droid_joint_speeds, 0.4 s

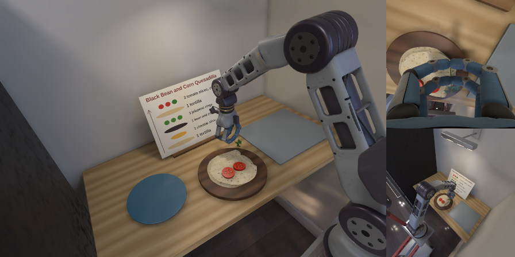R joints 3 25 102 0 52 77, 833 -29 92, 0 0 -100, 17 -99 0, 0, tips 18 -7 130, 18 6 130, -18 7 130, -18 -6 130. Torso joints 375. Camera 261 474 698, 71 -42 -57, -58 -80 -14

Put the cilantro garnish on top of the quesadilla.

[-0.24, 0.04, 0.11, 0.01, -0.16, 0.85, 1.00, 0.000, 0.000, 0.000, 0.000, 0.000, 0.000, 0.000, 0.003, 0.001, 0.000, -0.003, 0.001, 0.000]
